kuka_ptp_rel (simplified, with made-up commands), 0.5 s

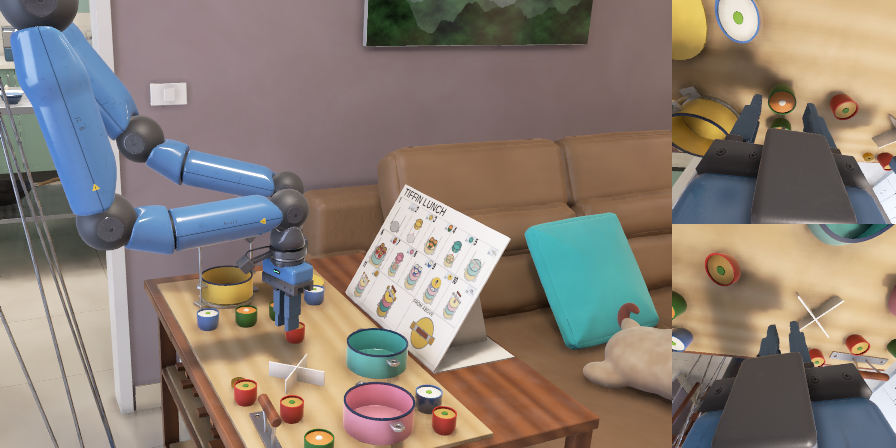R joints 1 6 89 0 -95 -20, 477 -222 907, 0 0 -100, 32 -95 0, 18. L joints -26 31 48 0 -80 20, 551 -12 884, 0 0 -100, -11 -99 0, 60. Torso joints 830. Base. Camera 3 -1484 1539, 39 87 -31, 91 -40 3

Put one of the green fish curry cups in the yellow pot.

R: PTP_REL {A1 0.01, A2 -0.05, A3 0.08, A4 0.00, A5 -0.01, A6 -0.01}
L: PTP_REL {A1 -0.02, A2 3.37, A3 -12.35, A4 0.00, A5 8.99, A6 -0.01}
